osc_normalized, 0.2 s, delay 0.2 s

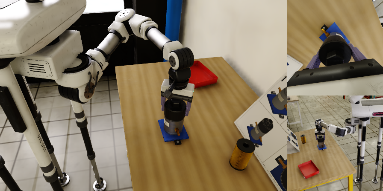R 601 52 952, 0 0 -100, -99 12 0, 83. Base. Camera 608 -594 1535, -15 76 -63, 98 20 0

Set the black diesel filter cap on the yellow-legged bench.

[0.000, 0.000, 0.000, -0.002, 0.001, -0.184, -0.77, 0.000, 0.000, 0.000]
